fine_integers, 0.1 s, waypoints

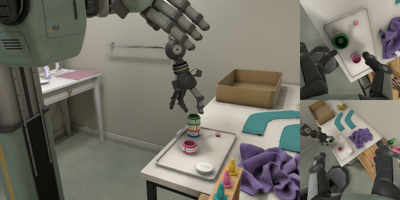R 499 -179 444, 50 56 -66, 68 -73 -10, 126, tips 0 -75 145, 23 74 147, 0 74 147, -23 74 147. L 515 175 129, 28 -3 -96, 71 -66 23, 66, tips 0 42 145, 23 -103 129, 0 -41 147, -23 -103 129. Camera 585 -709 473, -24 91 -33, 97 24 -4
49892,-17904,44435,-24020,-8910,-10204,12610,0,-7529,14510,2303,7362,14674,0,7362,14674,-2303,7362,14674,51520,17541,12913,27132,12161,3699,6581,0,4232,14511,2303,-10259,12914,0,-4119,14672,-2303,-10270,12893

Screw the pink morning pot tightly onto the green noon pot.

49889,-17982,44399,-24016,-8915,-10214,12610,0,-7528,14510,2303,7361,14675,0,7360,14675,-2303,7360,14675,51337,13598,12583,19948,22285,1497,7414,0,4655,14503,2303,-10179,12942,0,-4539,14662,-2303,-10222,12946
